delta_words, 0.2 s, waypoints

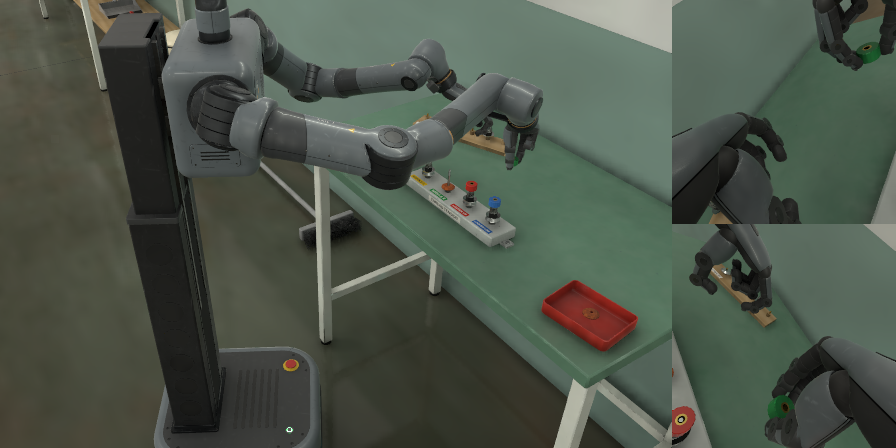R 396 788 1352, -1 100 0, 45 0 89, 19, tips 17 26 124, 25 62 125, 6 62 125, -14 43 56. L 319 816 1523, 1 100 -9, -100 1 0, 25, tips 17 -18 108, 26 -75 109, 6 -44 75, -13 -41 66. Base. Camera 946, -1 58 81, 100 1 0

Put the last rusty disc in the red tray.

R right 0 close 14t502514497i499490497m500496498r500500500 L left 24 up 6 near 47 cw 3 open 1t500501500i500500500m500500500r500500500 B500500500
